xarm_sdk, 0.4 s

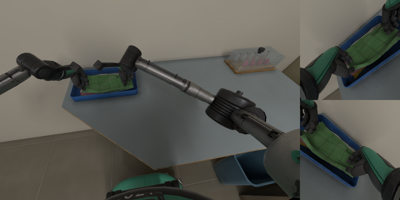R 573 42 50, -1 8 -100, 99 15 0, 11, tips 15 34 124, 21 60 126, 4 60 125, -13 58 121, -27 62 109. L 570 228 52, -1 -9 -100, -99 13 0, 15, tips 15 -32 124, 21 -62 126, 4 -62 126, -12 -60 121, -27 -62 109. Base. Head -9 46. Camera 131 -12 472, 60 -10 -80, -15 -99 2
right.set_servo_cartesian([573.1, 41.6, 50.4, 179.8, -4.5, 98.9])
right.set_gripper_position(99)
right.move_thumb(14.9, 34.2, 124.5)
right.move_index(20.7, 60.3, 125.7)
right.move_middle(3.9, 60.4, 125.1)
right.move_ring(-12.5, 58.0, 121.0)
right.move_little(-27.4, 61.7, 109.0)
left.set_servo_cartesian([569.7, 228.1, 51.9, -179.7, -5.0, -97.4])
left.set_gripper_position(130)
left.move_thumb(15.2, -32.1, 124.3)
left.move_index(20.8, -61.8, 125.6)
left.move_middle(4.0, -61.8, 125.7)
left.move_ring(-12.3, -59.8, 121.1)
left.move_little(-27.3, -61.6, 109.3)
base.move(0.0, 0.0, 0.0)
head.move(-8.6, 45.9)

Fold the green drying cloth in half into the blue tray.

right.set_servo_cartesian([567.2, 41.9, 56.5, 179.8, -4.5, 98.9])
right.set_gripper_position(196)
right.move_thumb(14.6, 29.1, 124.2)
right.move_index(20.7, 64.7, 125.4)
right.move_middle(4.0, 64.7, 125.0)
right.move_ring(-12.5, 65.7, 121.5)
right.move_little(-27.7, 67.1, 109.3)
left.set_servo_cartesian([563.6, 228.2, 58.6, -179.8, -5.0, -97.5])
left.set_gripper_position(214)
left.move_thumb(15.2, -28.3, 124.7)
left.move_index(21.0, -65.5, 125.6)
left.move_middle(3.9, -65.3, 125.6)
left.move_ring(-12.3, -65.7, 121.6)
left.move_little(-27.6, -68.0, 109.4)
head.move(-8.7, 45.9)
